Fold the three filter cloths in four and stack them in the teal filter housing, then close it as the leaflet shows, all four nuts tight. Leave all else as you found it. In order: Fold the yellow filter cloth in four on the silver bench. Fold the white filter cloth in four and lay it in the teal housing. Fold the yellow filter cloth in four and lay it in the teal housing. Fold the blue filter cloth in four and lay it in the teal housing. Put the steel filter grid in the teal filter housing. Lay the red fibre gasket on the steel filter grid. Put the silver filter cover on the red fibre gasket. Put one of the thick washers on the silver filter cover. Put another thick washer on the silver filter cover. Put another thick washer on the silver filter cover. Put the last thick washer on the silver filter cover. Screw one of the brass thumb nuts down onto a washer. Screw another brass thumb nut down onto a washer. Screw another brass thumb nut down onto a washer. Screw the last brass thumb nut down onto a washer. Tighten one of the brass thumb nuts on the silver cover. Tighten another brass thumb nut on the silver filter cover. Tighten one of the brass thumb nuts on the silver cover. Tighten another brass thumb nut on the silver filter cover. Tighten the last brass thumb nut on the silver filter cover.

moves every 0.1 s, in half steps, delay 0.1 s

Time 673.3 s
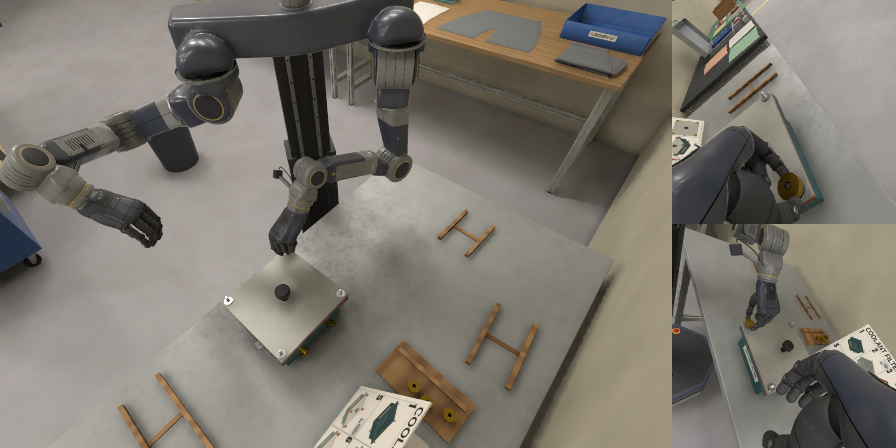C550 R382650375499600500600501494040t515519624i521574626m504574625r487575622l472576609e359627443 L454699397500600500566500575013t516471624i515432625m507455570r490458563l478459556e535675455

Lt496488497i504513497
Lt495487497i505513496
Lt495486497i506514496
Lt496485497i505515496
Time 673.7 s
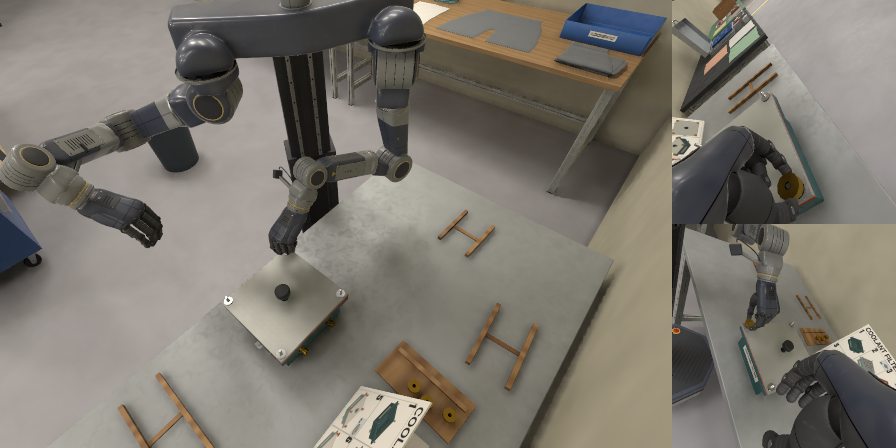C550 R382650375499600500600501494040t515519624i521574626m504574625r487575622l472576609e359627443 L454699397500600500566500575011t511470624i520433625m507455570r490458563l478459556e535675455

Lt497485498i503515497
Lt499485498i500515496
Lt495498500i503504500
Lt495501500i504501500
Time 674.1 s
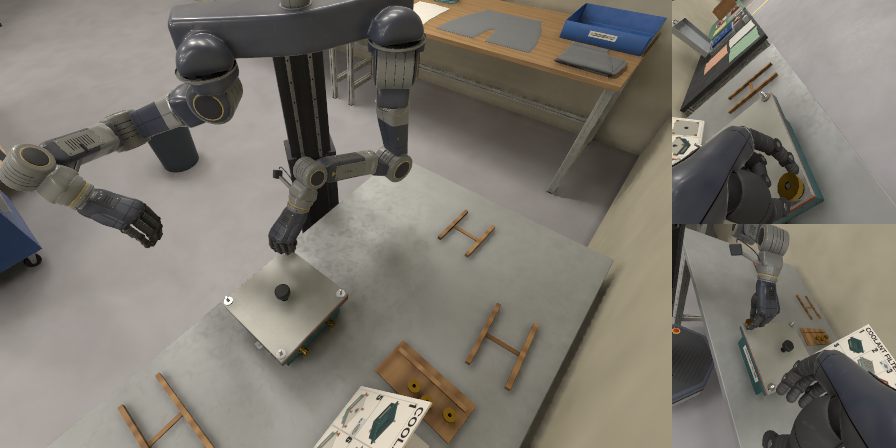C550 R382650375499600500600501494040t515519624i521574626m504574625r487575622l472576609e359627443 L454699397500600500566500575004t502464624i529437625m507455570r490458563l478459556e535675455

Lt495504500i504499500
Lt499505500i501497499
Lt506508500i494493499
Lt514509500i486492500
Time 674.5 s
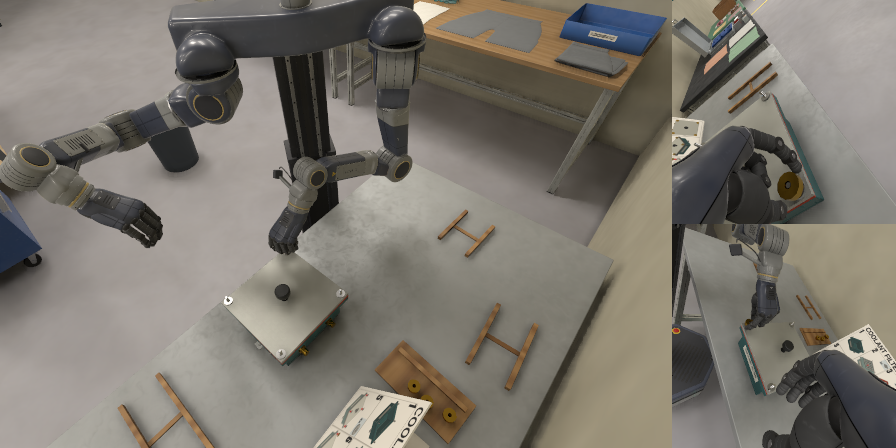C550 R382650375499600500600501494040t515519624i521574626m504574625r487575622l472576609e359627443 L455699397500600500566500575009t498468624i532435625m507455570r490458563l478459556e535675455

Lt517507500i483494500
Lt513502500i489499500
Lt507495499i496506499
Lt502488498i500512499
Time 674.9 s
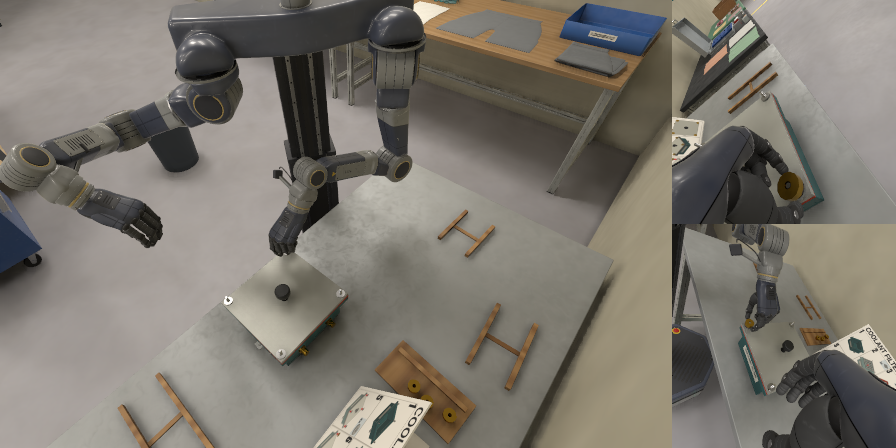C550 R382650375499600500600501494040t515519624i521574626m504574625r487575622l472576609e359627443 L455699397500600500566500575019t516475624i515429625m507455570r490458563l478459556e535675455

Lt500486497i501514498
Lt497489498
Lt497489498i503512497
Lt496489498i504512497
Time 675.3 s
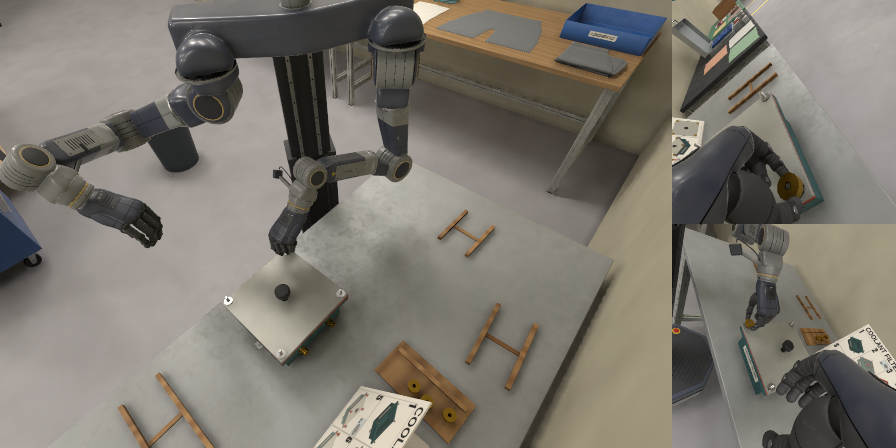C550 R382650376499600500600501494040t515519624i521574626m504574625r487575622l472576609e359627443 L454699397500600500566500575012t516471624i515432625m507455570r490458563l478459556e535675455

Lt495488497i505513496
Lt494487497i505514496
Lt495486497i505514496
Lt497485498i504515497
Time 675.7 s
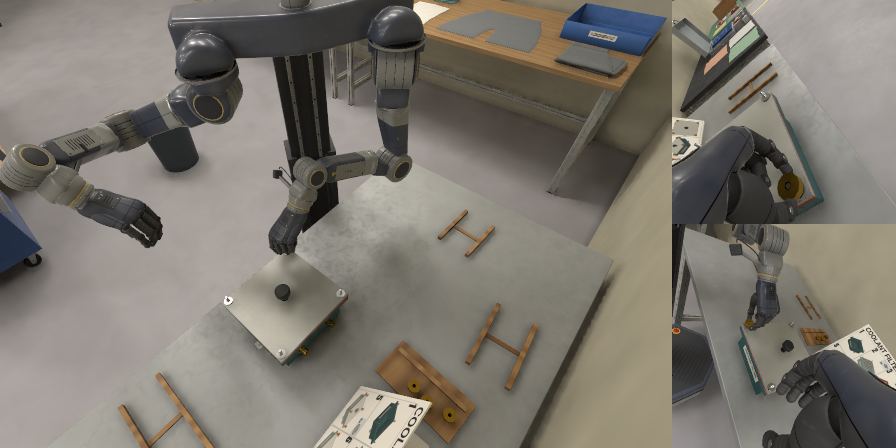C550 R382650375499600500600501494040t515519624i521574626m504574625r487575622l472576609e359627443 L454699397500600500566500575011t509469624i522433625m507455570r490458563l478459556e535675455

Lt499485498i502515497
Lt500486498i499515496
Lt495500500i503503500
Lt494503500i504500500
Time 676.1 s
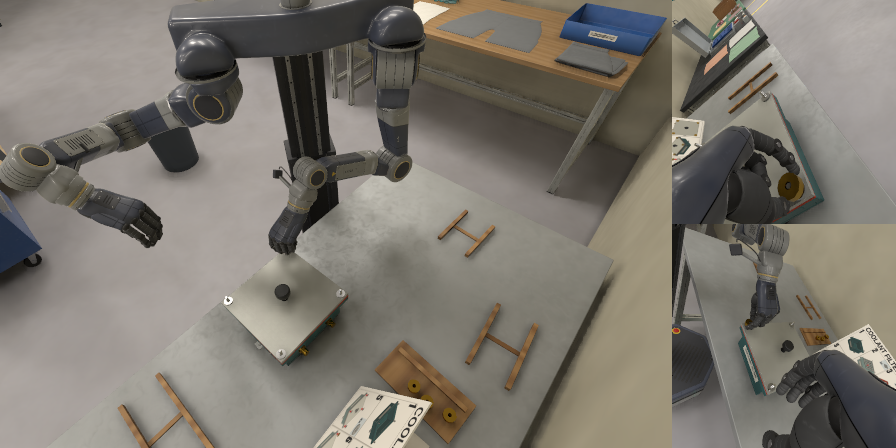C550 R382650376499600500600501494040t515519624i521574626m504574625r487575622l472576609e359627443 L454699397500600500566500575003t502464624i529437626m507455570r490458563l478459556e535675455

Lt496505500i503498499
Lt502507500i497494499
Lt511509500i489492500
Lt517508500i484493500
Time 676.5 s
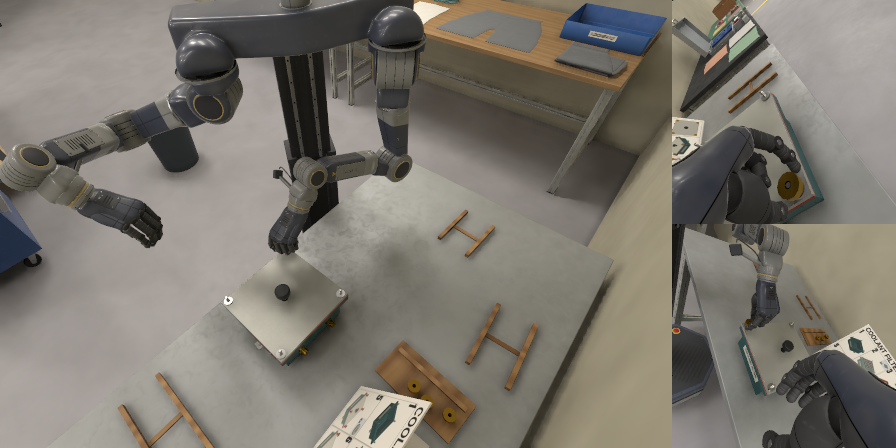C550 R382650375499600500600501494040t515519624i521574626m504574625r487575622l472576609e359627443 L455699397500600501566500575011t499470624i530433625m507455570r490458563l478459556e535675455

Lt515504500i486497500
Lt509498499i493503499
Lt504491498i499510499
Lt501486497i501514498
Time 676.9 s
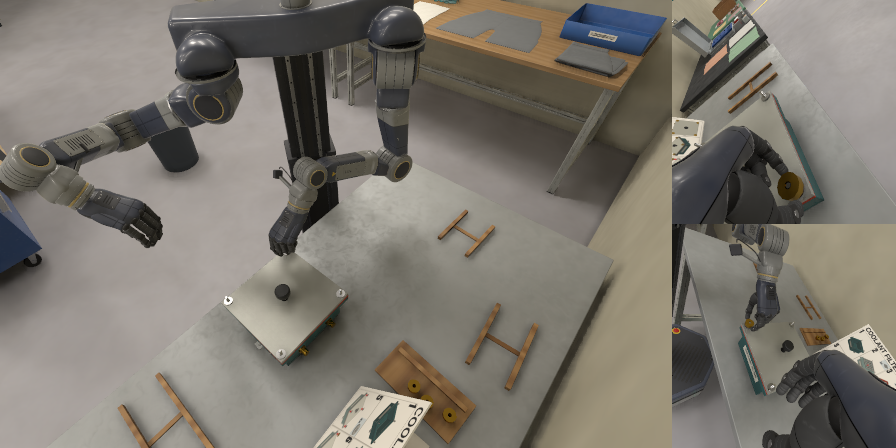C550 R382650375499600500600501494040t515519624i521574626m504574625r487575622l472576609e359627443 L455699397500600500566500575016t516474624i515430625m507455570r490458563l478459556e535675455

Lt498488498i502513498
L502500504t497489498
Lt497489498i503512497
Lt496488497i504513496
Lt495487497i505514496
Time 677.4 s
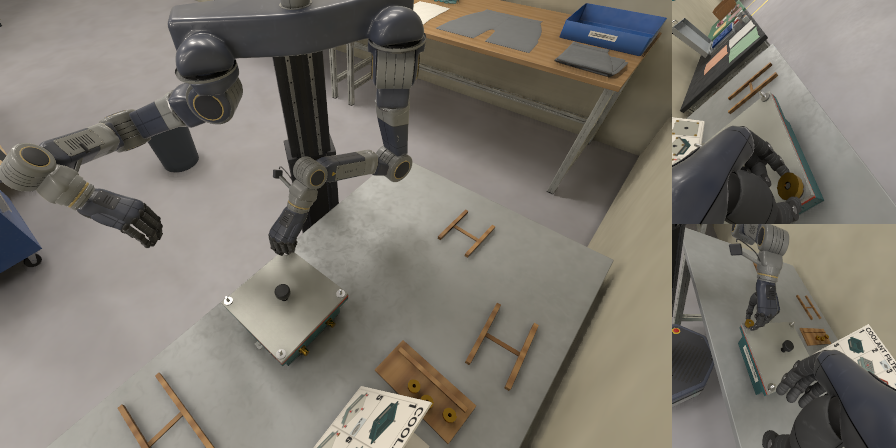C550 R382650376499600500600501494040t515519624i521574626m504574625r487575622l472576609e359627443 L454699397500600500566500575012t515471624i516432625m507455570r490458563l478459556e535675455

Lt495486497i506514496
Lt496485498i505515497
Lt498485498i503516497
Lt500486498
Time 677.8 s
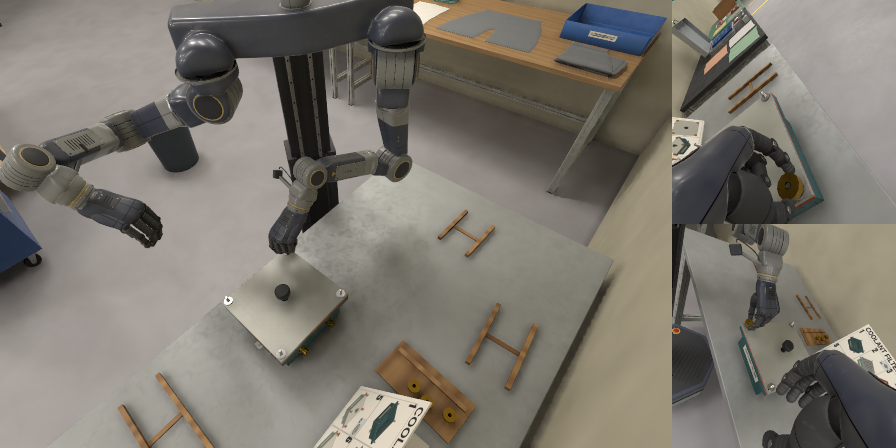C550 R382650375499600500600501494040t515519624i521574626m504574625r487575622l472576609e359627443 L454699397500600500566500575008t506468624i525434625m507455570r490458563l478459556e535675455

Lt496499500i503504499
Lt495502500i504501499
Lt495504500i504499499
Lt499506500i499496500
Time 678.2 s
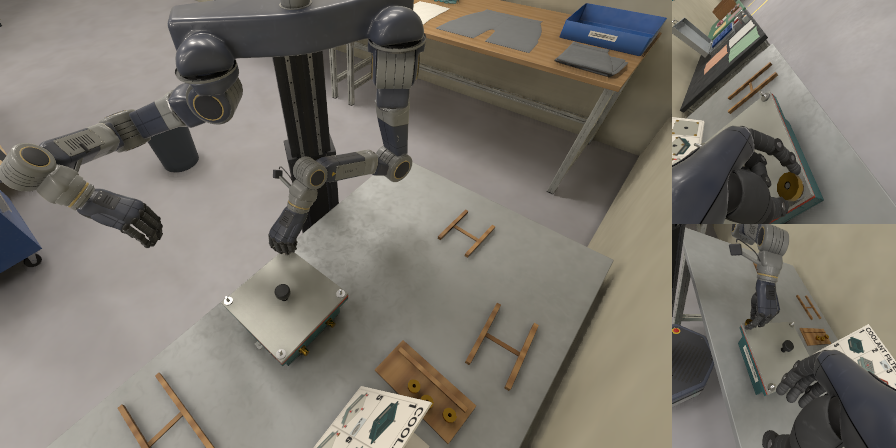C550 R382650375499600500600501494040t515519624i521574626m504574625r487575622l472576609e359627443 L454699397500600500566500575004t500465624i531437625m507455570r490458563l478459556e535675455

Lt507508500i492492500
Lt515509500i485492500
Lt517506500i484495500
Lt512501500i490500500
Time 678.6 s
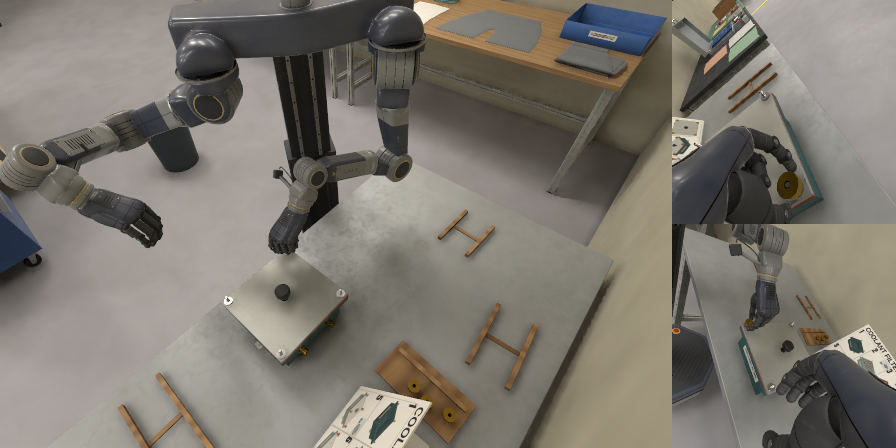C550 R382650375499600500600501494040t515519624i521574626m504574625r487575622l472576609e359627443 L455699397500600501566500575016t505473624i524430625m507455570r490458563l478459556e535675455

Lt506493499i497507499
Lt502487498i501513498
Lt501487497i502514497
Lt497489497
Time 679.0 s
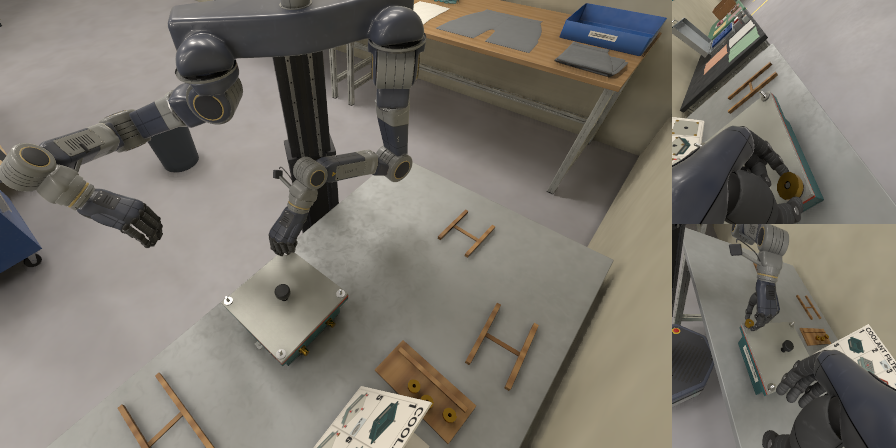C550 R382650375499600500600501494040t515519624i521574626m504574625r487575622l472576609e359627443 L455699397500600500566500575013t517471624i515431625m507455570r490458563l478459556e535675455

Lt496489497i502513497
Lt496489497i504513497
Lt495488497i505513497
Lt495487498i506514497
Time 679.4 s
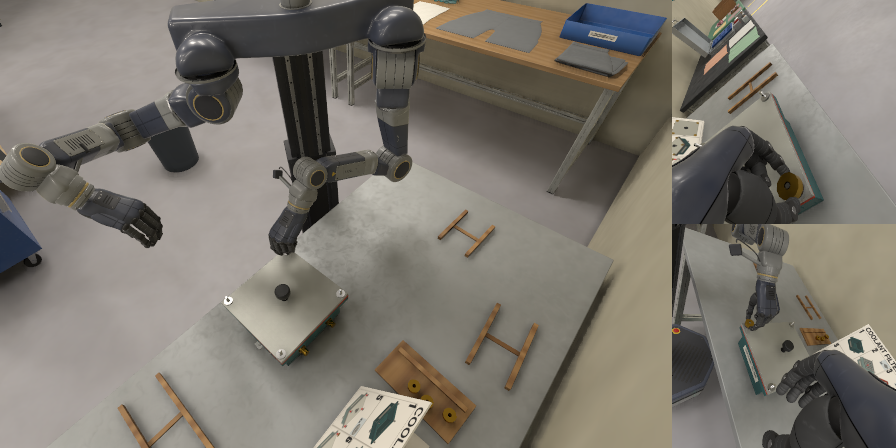C550 R382650375499600500600501494040t515519624i521574626m504574625r487575622l472576609e359627443 L454699397500600500566500575012t513470624i517432625m507455570r490458563l478459556e535675455

Lt495486498i505515497
Lt497485498i504516496
Lt499485498i501516496
hold
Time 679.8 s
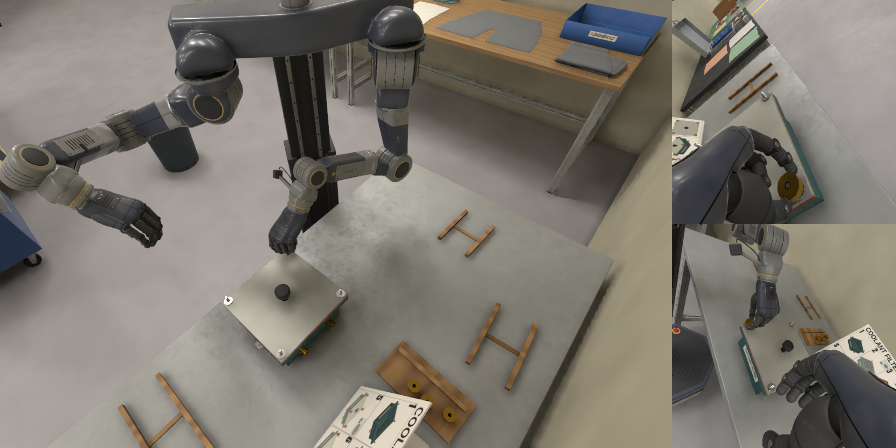C550 R382650375499600500600501494040t515519624i521574626m504574625r487575622l472576609e359627443 L454699397500600500566500575006t504466624i528436625m507455570r490458563l478459556e535675455

Lt495501500i502501500
Lt494504500i504499500
Lt497505500i502497500
L502500502t504508500i496494500
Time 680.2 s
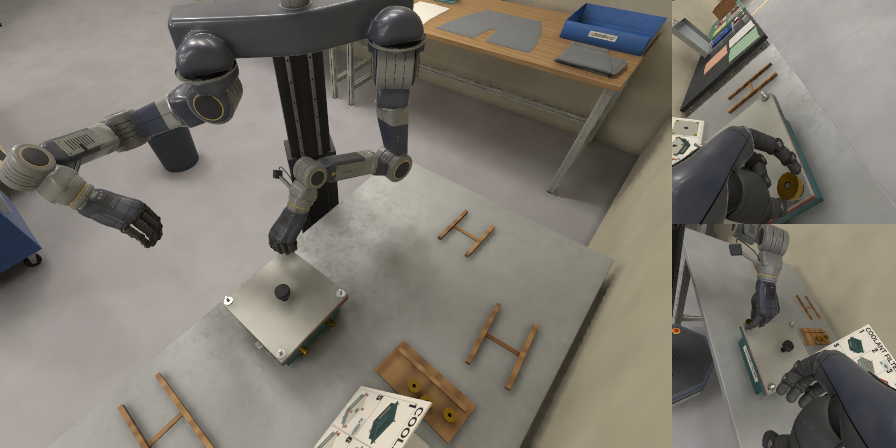C550 R382650375499600500600501494040t515519624i521574626m504574625r487575622l472576609e359627443 L454699397500600500566500575006t497466624i532437625m507455570r490458563l478459556e535675455

Lt513509500i488492500
Lt517508500i483493500
Lt514503500i487498500
Lt508496499i494505499
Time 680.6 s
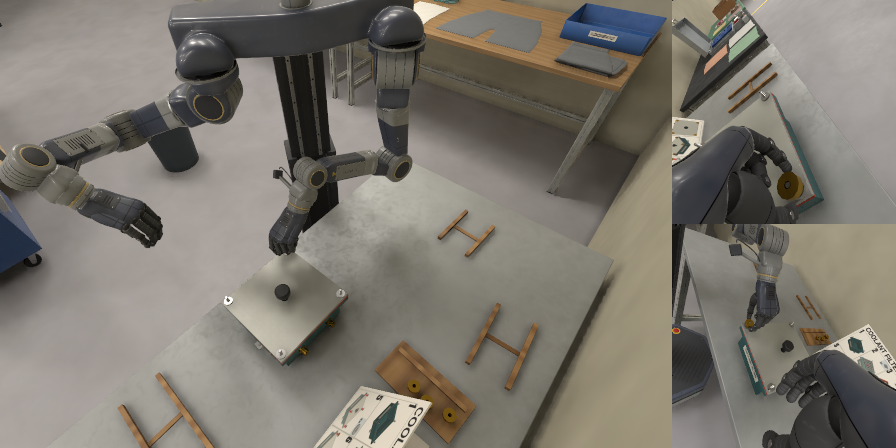C550 R382650375499600500600501494040t515519624i521574626m504574625r487575622l472576609e359627443 L455699397500600501566500575018t509475624i521428626m507455570r490458563l478459556e535675455

Lt503489498i500511498
Lt501486497i502514497
Lt497489498
Li502513497
Lt496489497i503513497
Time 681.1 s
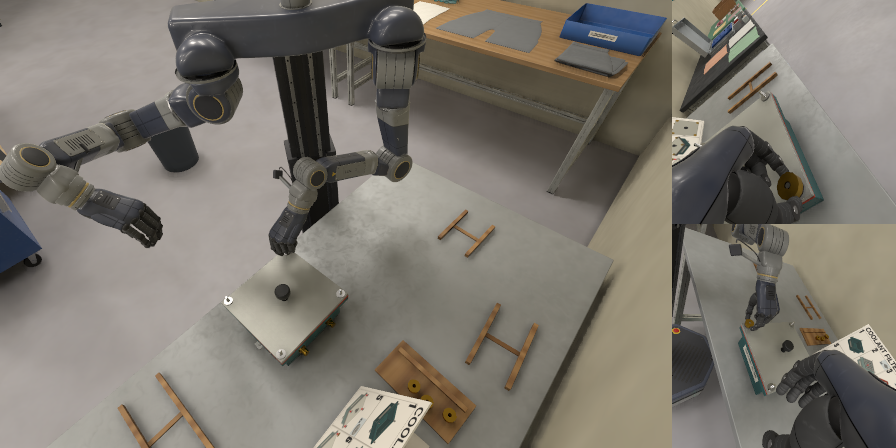C550 R382650375499600500600501494040t515519624i521574626m504574625r487575622l472576609e359627443 L454699397500600500566500575013t516471624i515432625m507455570r490458563l478459556e535675455

Lt496488497i505513497
Lt495487497i506514497
Lt495486498i506515497
Lt496485498i504515496
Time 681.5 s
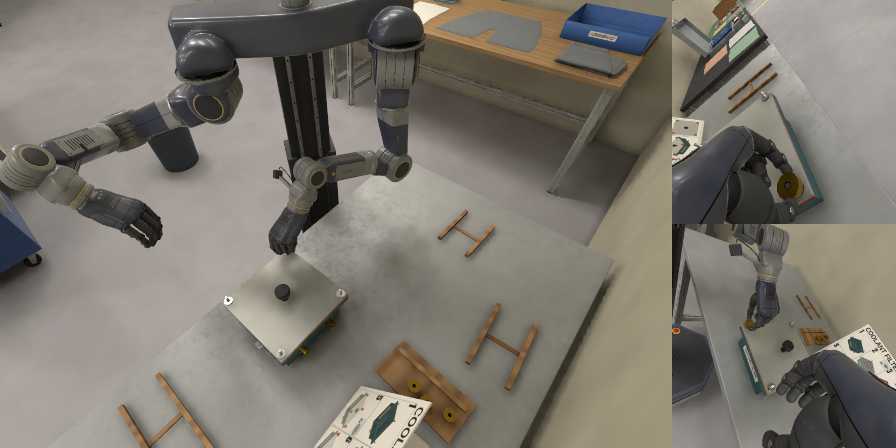C550 R382650375499600500600501494040t515519624i521574626m504574625r487575622l472576609e359627443 L454699397500600500566500575011t510470624i522433626m507455570r490458563l478459556e535675455

Lt498485498i502516496
Lt500486498i499515496
Lt496499500i503503500
Lt495503500i504500500
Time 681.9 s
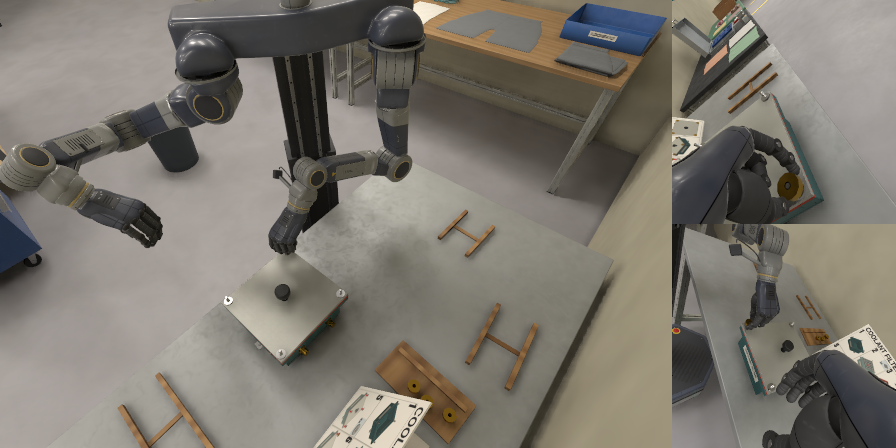C550 R382650375499600500600501494040t515519624i521574626m504574625r487575622l472576609e359627443 L454699397500600500566500575003t501464624i529437625m507455570r490458563l478459556e535675455

Li503499500
Lt501507500i499495500
Lt509509500i491492500
Lt516509500i484492500
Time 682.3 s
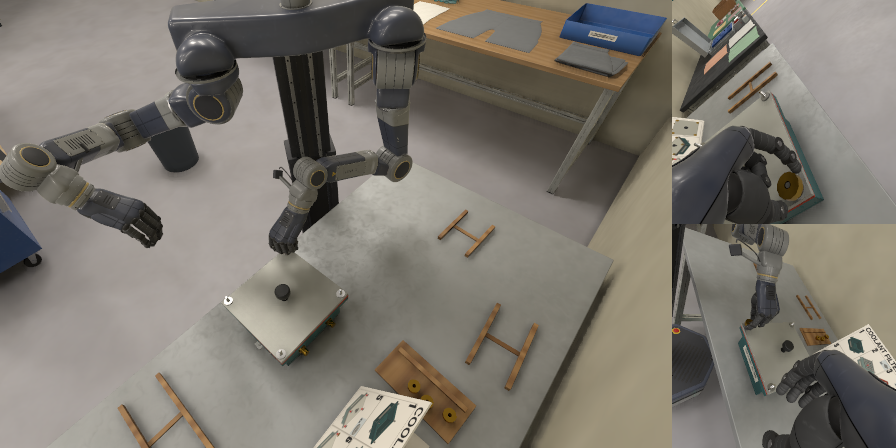C550 R382650375499600500600501494040t515519624i521574626m504574625r487575622l472576609e359627443 L455699397500600500566500575010t499469624i531434626m507455570r490458563l478459556e535675455

Lt516506500i485495500
Lt510499499i491501499
Lt505492499i498509499
Lt501486498i501514498
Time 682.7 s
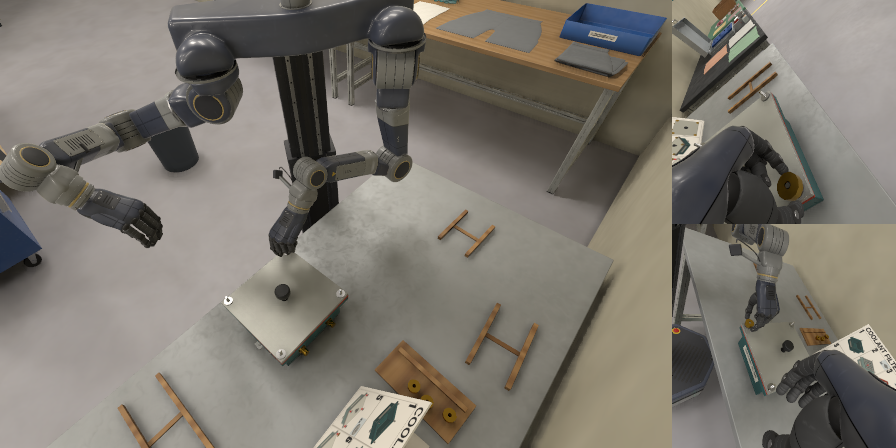C550 R382650375499600500600501494040t515519624i521574626m504574625r487575622l472576609e359627443 L455699397500600500566500575018t516475624i515429625m507455570r490458563l478459556e535675455

Lt498488498i502514498
Lt497489497i502513497
Lt497489497i503513497
Lt496488497i504513496
Lt495487497i505513496
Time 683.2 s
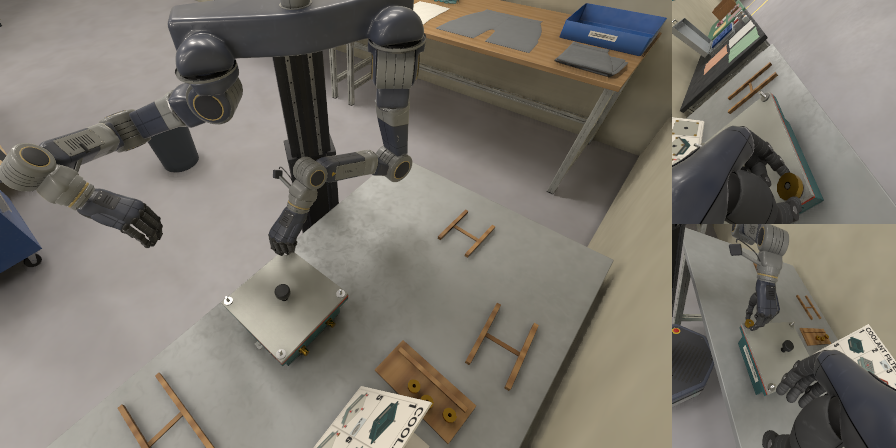C550 R382650375499600500600501494040t515519624i521574626m504574625r487575622l472576609e359627443 L454699397500600500566500575012t515471624i515432626m507455570r490458563l478459556e535675455

Lt495486497i505514496
Lt496485498i505515497
Lt497485498i503516496
Lt499485498
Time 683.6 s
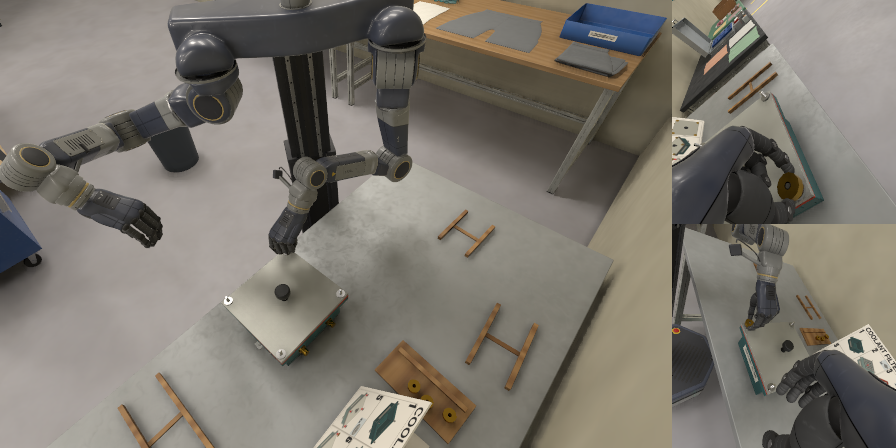C550 R382650375499600500600501494040t515519624i521574626m504574625r487575622l472576609e359627443 L454699397500600500566500575009t507468624i524434626m507455570r490458563l478459556e535675455

Lt496498500i503504499
Lt495502500i503501500
Lt495504500i504499500
Lt499505500i501497500
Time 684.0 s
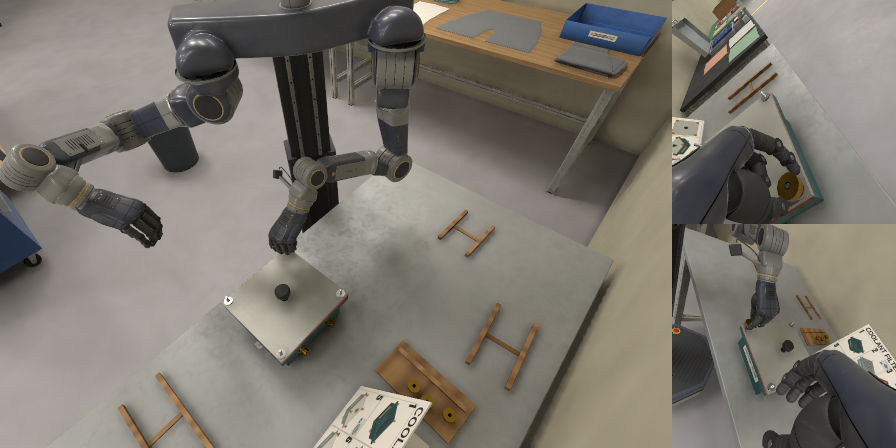C550 R382650375499600500600501494040t515519624i521574626m504574625r487575622l472576609e359627443 L454699397500600500566500575004t500465624i530437625m507455570r490458563l478459556e535675455

Lt506508500i494493500
Lt514509500i487492500
Lt517507500i483494500
Lt513502500i489499500
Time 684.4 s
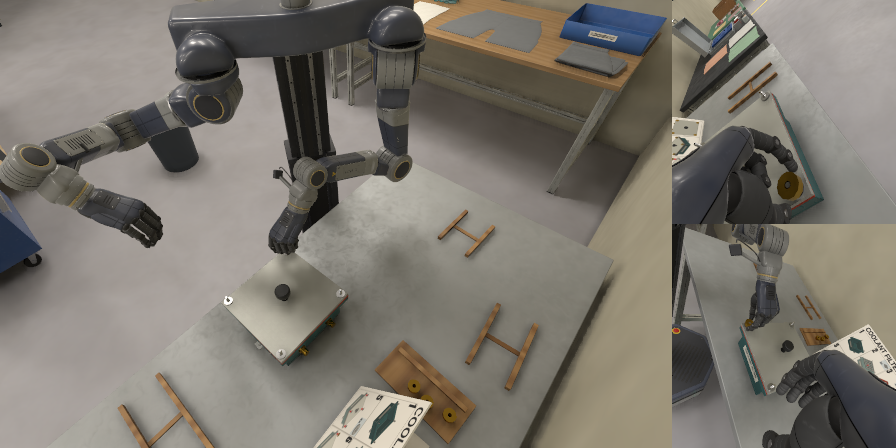C550 R382650375499600500600501494040t515519624i521574626m504574625r487575622l472576609e359627443 L455699397500600501566500575015t504473624i526430626m507455570r490458563l478459556e535675455

Lt506495499i495506499
Lt502488498i500512498
Lt501486497i502514497
Lt498489497
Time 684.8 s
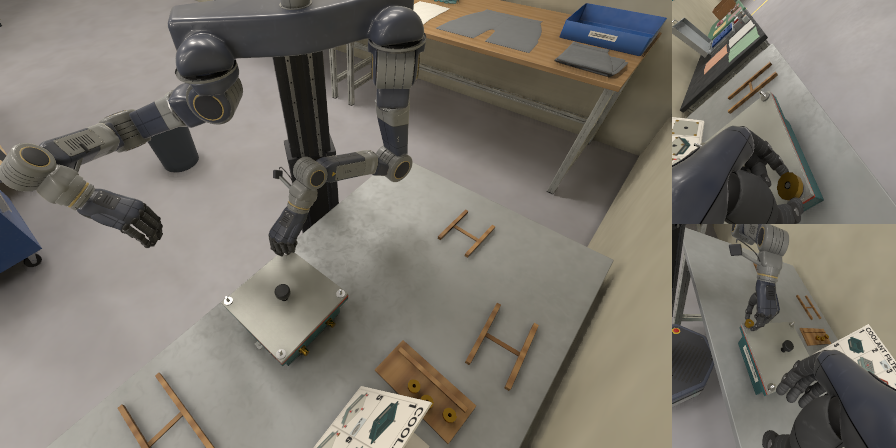C550 R382650375499600500600501494040t515519624i521574626m504574625r487575622l472576609e359627443 L454699397500600500566500575014t516472624i515431625m507455570r490458563l478459556e535675455

Lt497489497
Lt496489497i503513497
Lt495488498i505513497
Lt495487498i506514497
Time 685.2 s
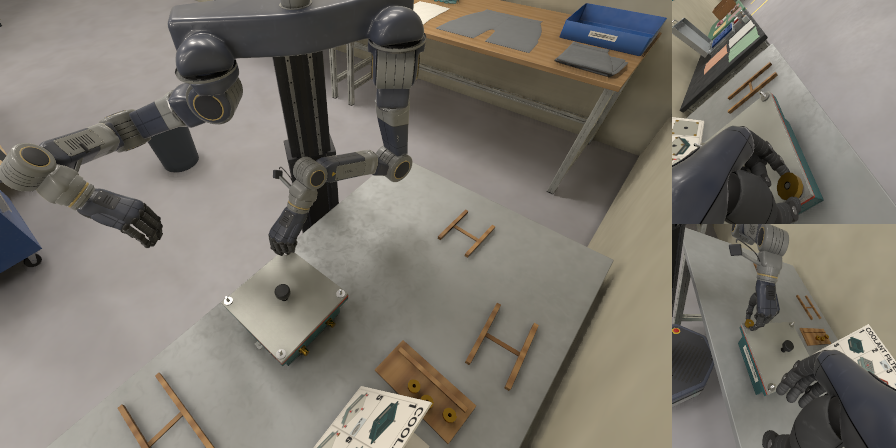C550 R382650375499600500600501494040t515519624i521574626m504574625r487575622l472576609e359627443 L454699397500600500566500575012t514471624i516432625m507455570r490458563l478459556e535675455

Lt495486498i506515497
Lt497485497i504515496
Lt498485498i501516496
Li499515496
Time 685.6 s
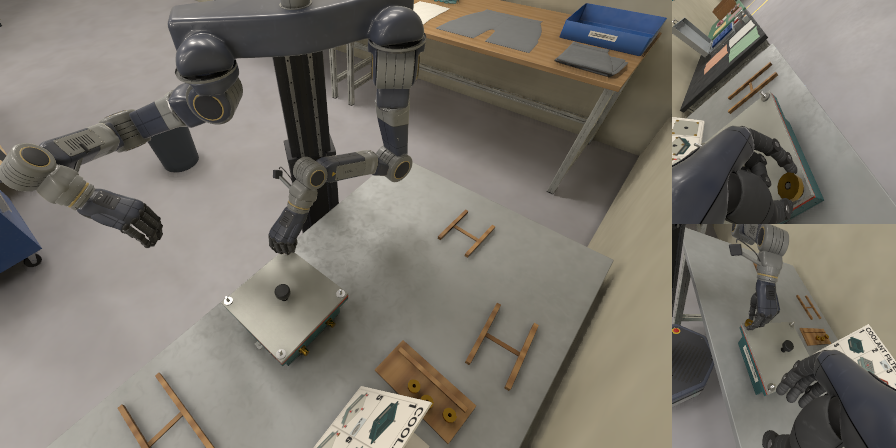C550 R382650375499600500600501494040t515519624i521574626m504574625r487575622l472576609e359627443 L454699397500600500566500575007t504467624i527435626m507455570r490458563l478459556e535675455

Lt495500500i503502500
Lt494503500i504499500
Lt496505500i502498500
Lt503507500i497495500
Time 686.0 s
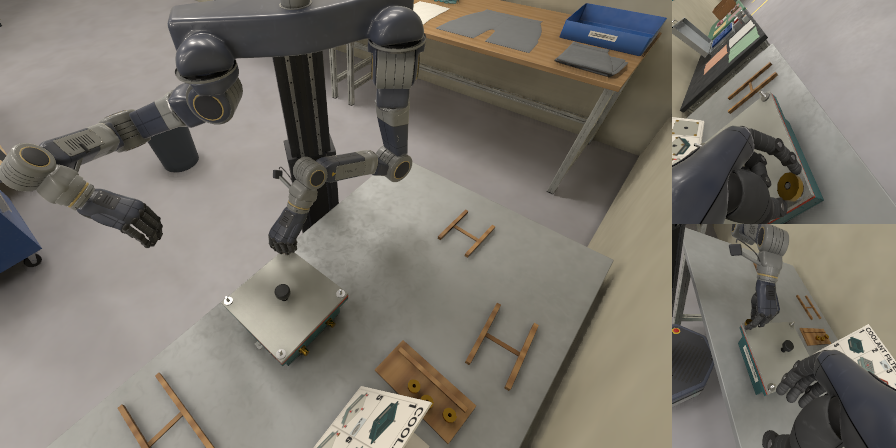C550 R382650375499600500600501494040t515519624i521574626m504574625r487575622l472576609e359627443 L454699397500600500566500575004t498465624i532437626m507455570r490458563l478459556e535675455

L502500502t511509500i489492500
Lt517508500i484492500
Lt515504500i486497500
Lt509498499i493503499
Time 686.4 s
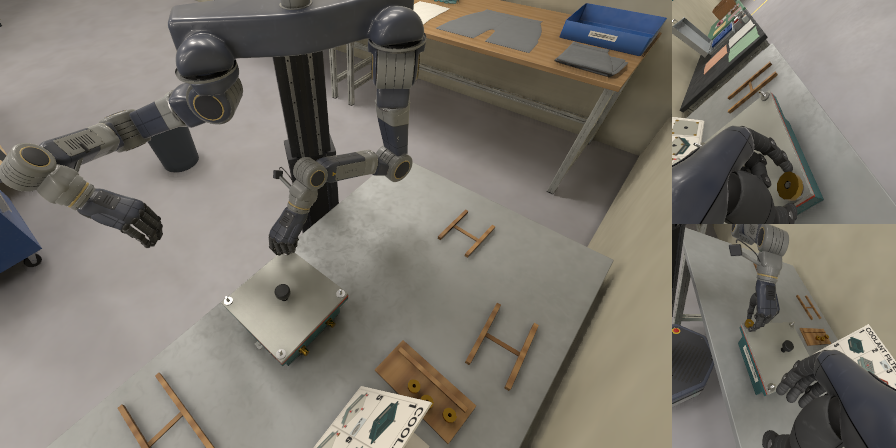C550 R382650375499600500600501494040t515519624i521574626m504574625r487575622l472576609e359627443 L455699397500600500566500575017t508474624i522429626m507455570r490458563l478459556e535675455

Lt504491498i499510498
Lt501486497i501514497
Lt498489498i502513498
Lt497489498i502513497
Lt497489498i504513497
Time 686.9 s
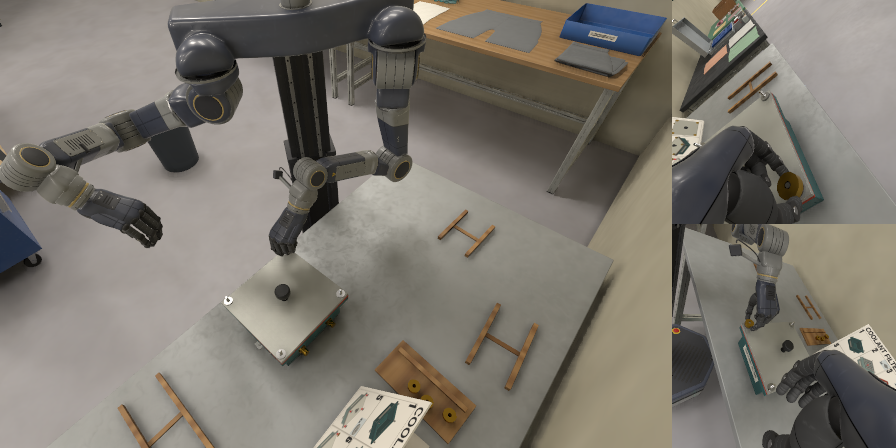C550 R382650375499600500600501494040t515519624i521574626m504574625r487575622l472576609e359627443 L455699397500600500566500575013t516471623i515432625m507455570r490458563l478459556e535675455

Lt496488497i504513496
Lt495487497i505514496
Lt495486497i505514496
Lt496485498i505515497
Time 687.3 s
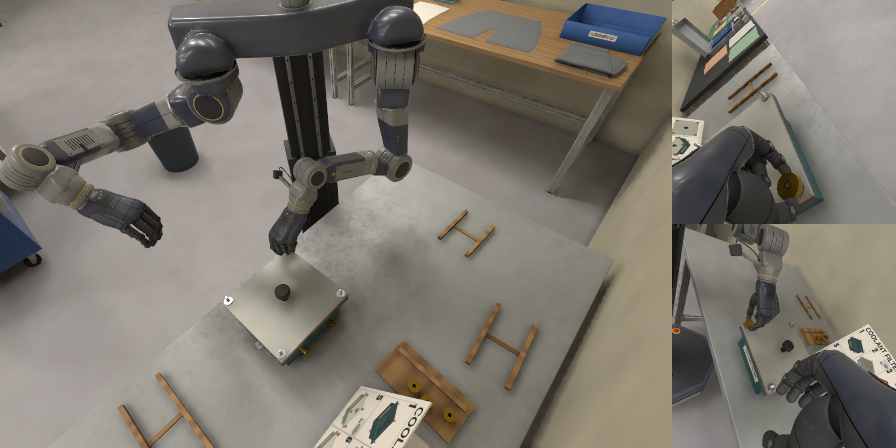C550 R382650375499600500600501494040t515519624i521574626m504574625r487575622l472576609e359627443 L454699397500600500566500575011t511470624i519432625m507455570r490458563l478459556e535675455

Lt498485498i503516497
Lt500486498i500516496
Lt496499500i503504499
Lt495503500i503501499
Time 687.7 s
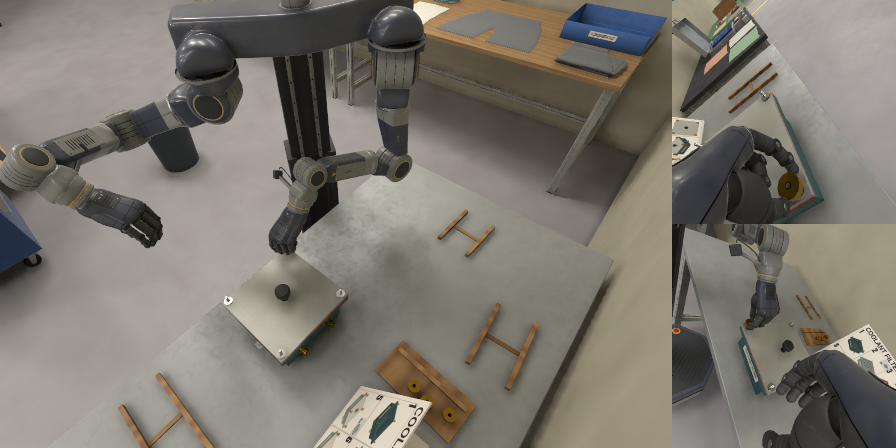C550 R382650375499600500600501494040t515519624i521574626m504574625r487575622l472576609e359627443 L455699397500600500566500575004t502464624i529436626m507455570r490458563l478459556e535675455

Lt495504500i503500499
Lt500506500i500497500
Lt508508500i493493500
Lt515509500i485492500
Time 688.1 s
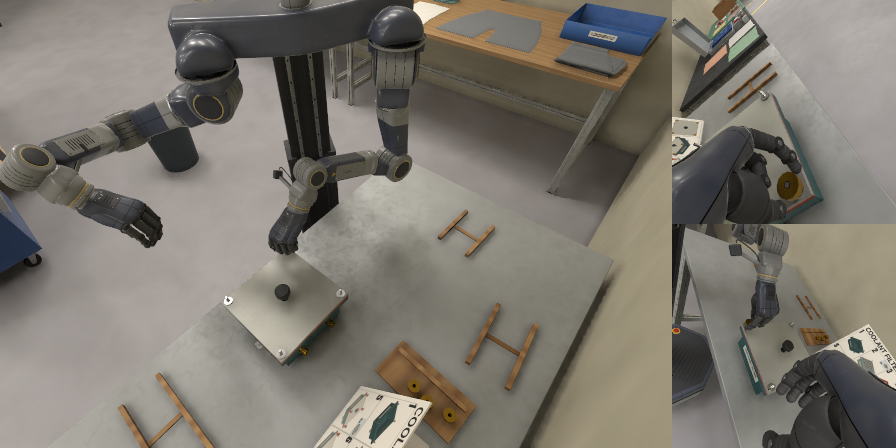C550 R382650375499600500600501494040t515519624i521574626m504574625r487575622l472576609e359627443 L455699397500600501566500575008t497468624i532436625m507455570r490458563l478459556e535675455

Lt517506500i484494500
Lt512501500i490500500
Lt506493499i497507499
Lt502487498i501513498
